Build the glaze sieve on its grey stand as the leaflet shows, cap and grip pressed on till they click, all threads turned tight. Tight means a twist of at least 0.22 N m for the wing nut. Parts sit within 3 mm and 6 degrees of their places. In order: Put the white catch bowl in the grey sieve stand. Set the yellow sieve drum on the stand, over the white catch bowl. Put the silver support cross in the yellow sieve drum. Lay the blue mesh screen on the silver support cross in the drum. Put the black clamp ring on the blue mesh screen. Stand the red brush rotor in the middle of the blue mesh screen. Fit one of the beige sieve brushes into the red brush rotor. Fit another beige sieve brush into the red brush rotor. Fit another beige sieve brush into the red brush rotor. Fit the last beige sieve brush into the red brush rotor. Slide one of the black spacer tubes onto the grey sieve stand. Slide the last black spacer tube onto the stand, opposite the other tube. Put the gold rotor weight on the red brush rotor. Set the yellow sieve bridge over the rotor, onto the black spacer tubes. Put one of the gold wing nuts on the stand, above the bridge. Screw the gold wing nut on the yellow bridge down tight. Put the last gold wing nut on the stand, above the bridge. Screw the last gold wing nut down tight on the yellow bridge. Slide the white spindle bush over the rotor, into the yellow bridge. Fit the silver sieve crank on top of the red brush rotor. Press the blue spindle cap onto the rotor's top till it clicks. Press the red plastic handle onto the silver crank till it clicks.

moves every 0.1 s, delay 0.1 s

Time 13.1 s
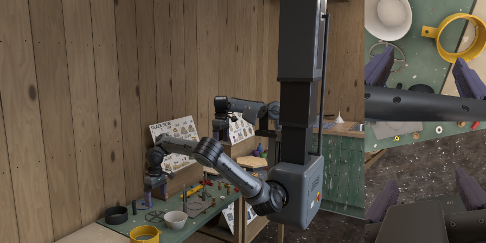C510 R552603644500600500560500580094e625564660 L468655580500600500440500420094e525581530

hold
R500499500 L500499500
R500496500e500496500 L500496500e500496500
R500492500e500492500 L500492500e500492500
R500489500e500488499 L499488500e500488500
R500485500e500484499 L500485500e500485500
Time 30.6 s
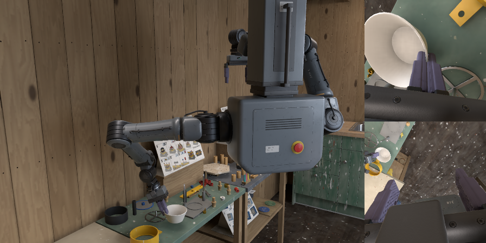C510 R570522629500600500599500515094e634483589 L478672595536593496408536512003e439563539

L502449502
L506452510
L510455519
L514460527
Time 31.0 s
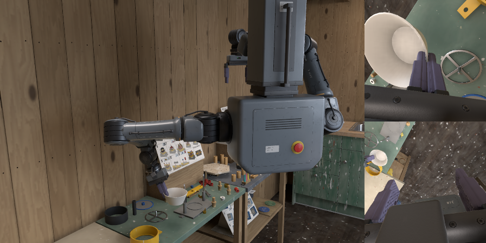C510 R570522629500600500599500515094e634483589 L481651599536593496408537512003e438560535

L517465533e501488529
L520474538
L521483542
L523492544500500499500
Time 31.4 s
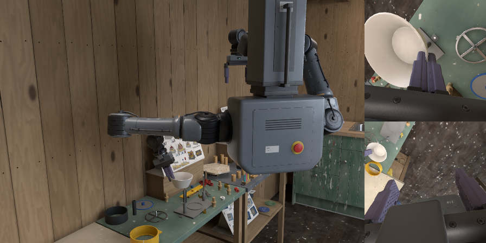C510 R570522629500600500599500515094e634483589 L489639615536593495408537512003e440555551

L523498545
L521505542
L519514537
L514527527e514507531
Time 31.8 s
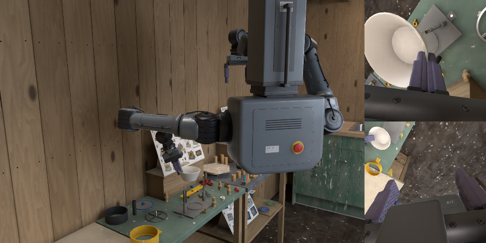C510 R570522629500600500599500515094e634483589 L499641633537593495408537512003e447555571

L509539518e511513524
L505547512e511519518
L504550508e510522517
L502550506e511521515
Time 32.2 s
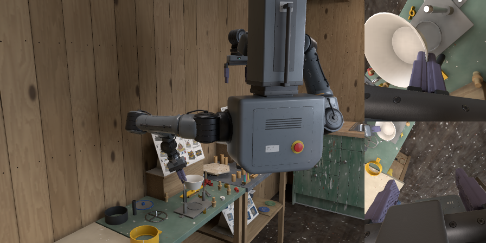C510 R570522629500600500599500515094e634483589 L503660640537593495408537512003e453562581

L501548505
L500537503
L500526500
L499512500
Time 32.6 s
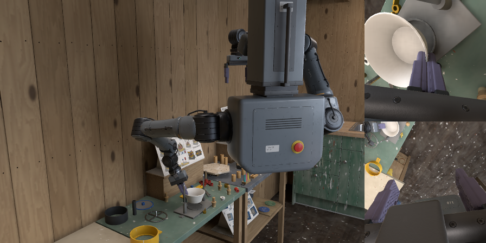C510 R570522629500600500599500515094e633482589 L503677641537593495408537512003e457571585

hold
hold
hold
L501507499
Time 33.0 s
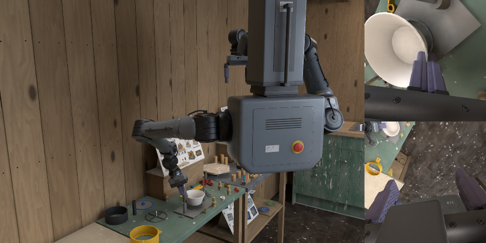C510 R570522629500600500599500515094e633482589 L503678641537593496408537512003e457571585

L501514498500501500500
L501514498
L500510499
hold
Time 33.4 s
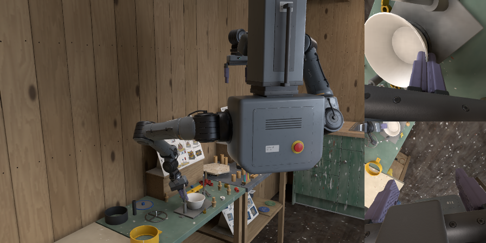C510 R570522629500600500599500515094e633482589 L504683641537593495408537512003e459574586

hold
hold
L499501500500500500512
hold
hold
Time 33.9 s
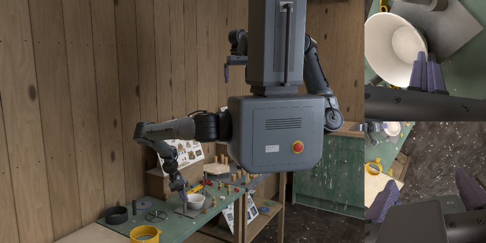C510 R570522629500600500599500515094e633482589 L504683641538593495408538512003e459574586

hold
hold
hold
L501500500
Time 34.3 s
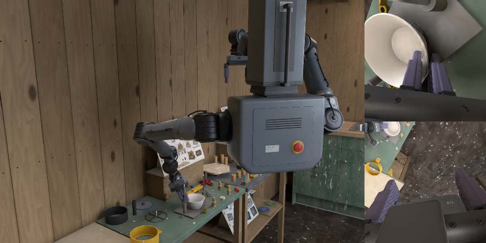C510 R570522629500600500599500515094e633482589 L503684641537593495408538512015e459574586

hold
L500500500
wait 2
L496491500
L493480501
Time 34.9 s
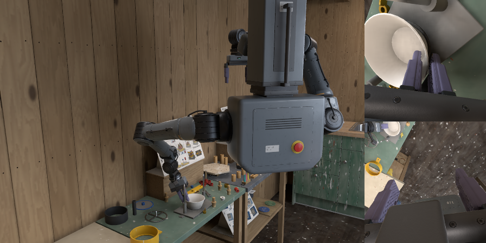C510 R570522629500600500599500515094e633482589 L504683640537593495408538512015e458574586

L491471501
L492469498499500500511e491482491
L489477488499498502500e488483487
L485488477498496503500
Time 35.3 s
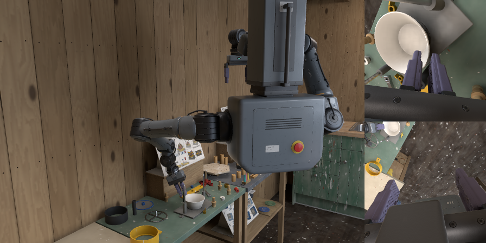C510 R570522629500600500599500515094e634483589 L500671640537593495408537512015e453566581

L478494465498494504500
L473495458498492505500
L471496454498491506500
L472496454498492506500
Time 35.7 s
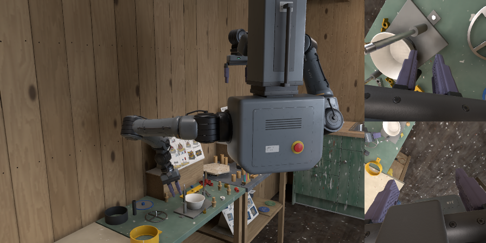C510 R570522629500600500599500515094e634482589 L489668624530595496405530501026e444564564

L472496454498492506500
L471495455498491506500
L471495455498491506500
L471496455498492506500
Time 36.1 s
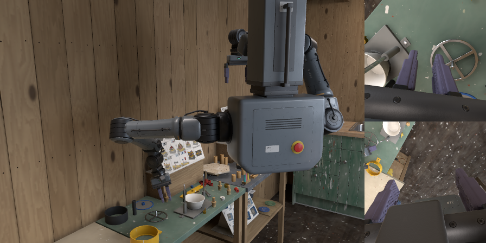C510 R570522629500600500599500515094e634482589 L476666604522598498403521487026e439562542

L471496454498492505500
L471496454499491505500
L471497454499491506500
L472499455499491506500e512501448
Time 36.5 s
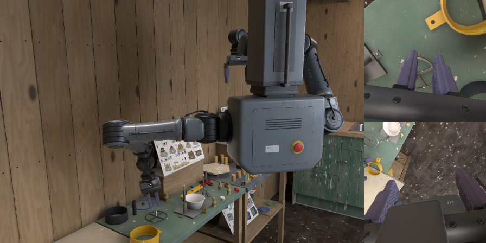C510 R570522629500600500599500515094e634482589 L462664584514599499404513474026e440561519

L472506456500491506500
L473515458500492505500
L474522459500493505500
L476524462500493505500
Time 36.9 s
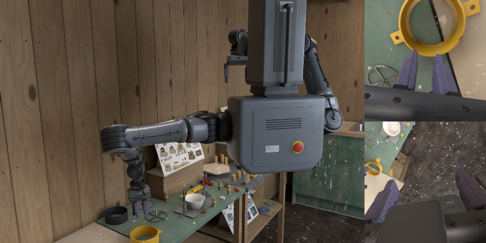C510 R570522629500600500599500515094e634482589 L449668565505600500408505462026e445561501

L482520470500494504500
L487513481500496503500
L493506491500498502500
hold
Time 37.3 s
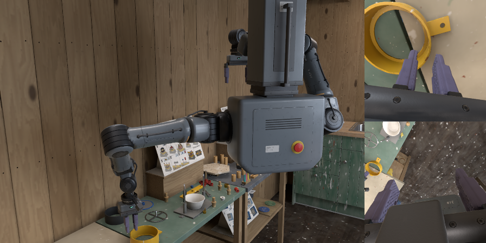C510 R570522629500600500599500515094e634482589 L442676554500600500411500455026e447560496

hold
hold
L501507499e500505502
L501515499e497504505
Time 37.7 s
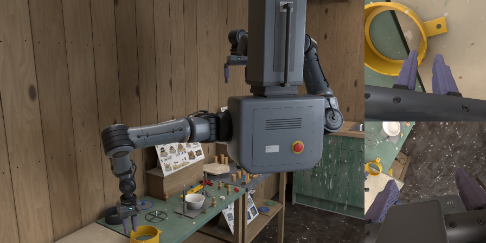C510 R570522629500600500599500515094e633482589 L442677553500600500411500455026e447561496

L501522500e491497517
L500526500e488495526
L501523501e489497524
L501517500e492498519
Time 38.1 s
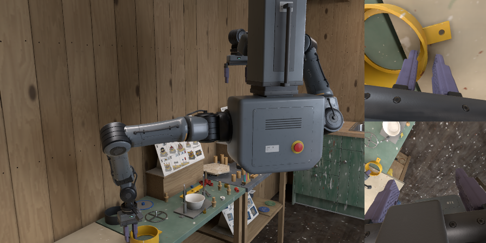C510 R570522629500600500599500515094e633482589 L442687554500600500411500455026e443560506

L500509500
L500502500
hold
L500500500500500500473
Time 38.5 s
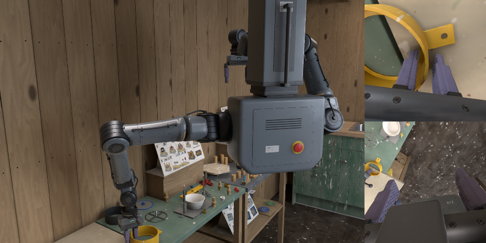C510 R570522629500600500599500515094e634483589 L442690553500600500411500455026e442560509

hold
hold
hold
hold
hold
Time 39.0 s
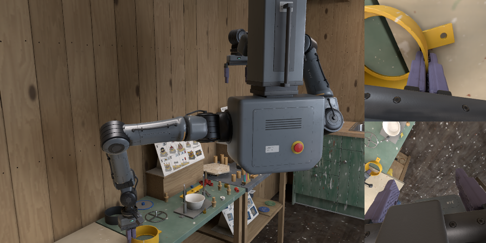C510 R570522629500600500599500515094e634483589 L442690554500600500411500455008e442560509

hold
hold
L500489500
L500476500
L499463499
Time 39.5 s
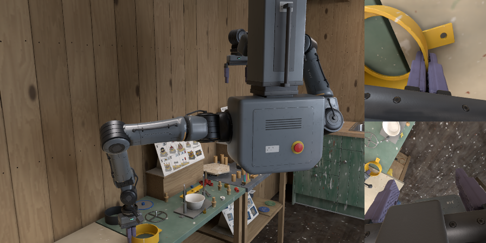C510 R570522629500600500599500515094e634483589 L442685554500600500411500455007e443558505

L500452500
L501447501500501500500
L503450503500503500500e513493477
L509464510500509499500
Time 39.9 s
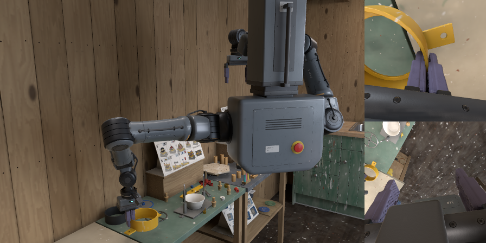C510 R570522629500600500599500515094e634482589 L443663554499600501410500457007e449553492

L514480517500515499500
L517490520499519500500
L518494520500519500500
L518495520500519500500
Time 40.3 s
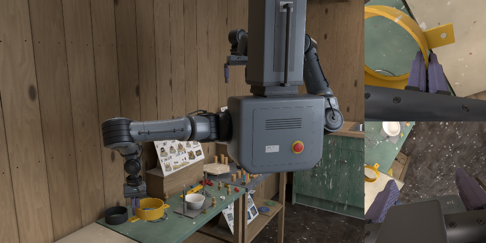C510 R570522629500600500599500515094e633482589 L450657562500600500402500482007e447554497

L518495520500519500500
L518495520500519500500
L517495520500518500500
L517495520500518500500
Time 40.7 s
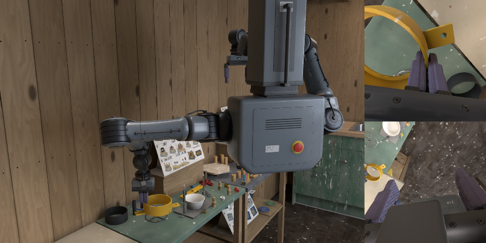C510 R570522629500600500599500515094e633482589 L458654570499600500401499511007e443555505

L518494520500519500500
L518495519499519500500
L517495520499519500500
L517495520500519499500
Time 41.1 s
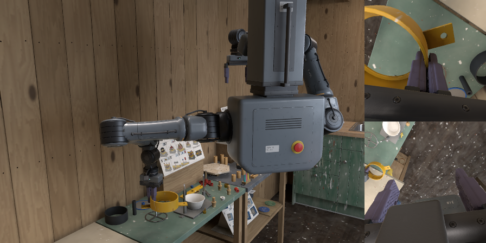C510 R570522629500600500599500515094e633482589 L466652579499600500408499539007e440558517

L518495520500518499500
L518495520500518500500
L517495520500519500500
L517494520499519500500
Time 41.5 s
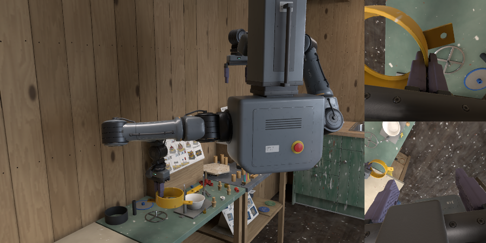C510 R570522629500600500599500515094e633482589 L474650588499600500423499564007e438560528

L518494520499519500500
L518495520500518500500
L517495520500518500500
L517495520500519500500e502500530
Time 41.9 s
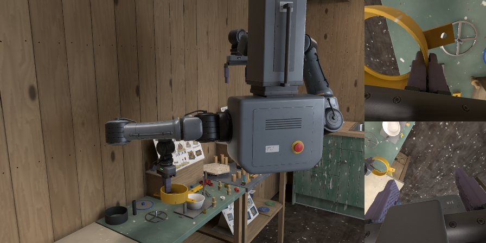C510 R570522629500600500599500515094e633482589 L482648596499600500444500583007e439563542

L518495520500519500500e504498532
L517495520499518500500e505497532
L518495519499519500500e506496531
L518494520500519500500e507491531
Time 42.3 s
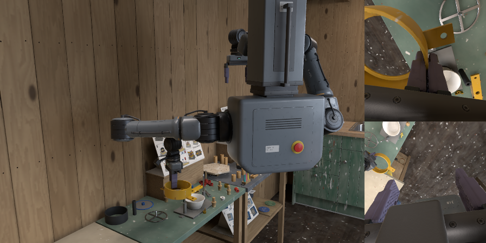C510 R570522629500600500599500515094e633482589 L490645605499600499471500596007e441561556

L518495520500519500500e508487530
L517495520500519500500e510483529
L517495520499518500500e512482530
L518496520499518500500e515481531
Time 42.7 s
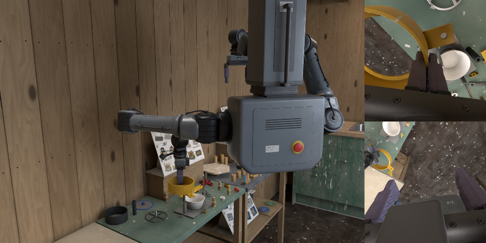C510 R570522629500600500599500515094e633482589 L498643614498600499500501600007e446554569

L518497520499519500500e517479530
L517498520500519500500e516480526
L517499519500518500500e516489524
L517500520500518500500e516494523
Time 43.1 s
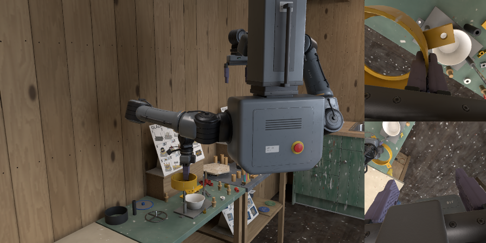C510 R570522629500600500599500515094e634483589 L506643622498600499528501596007e454547581

L518500520499519499500
L518500520499519500500
L517500519500519500500
L517500519500519500500
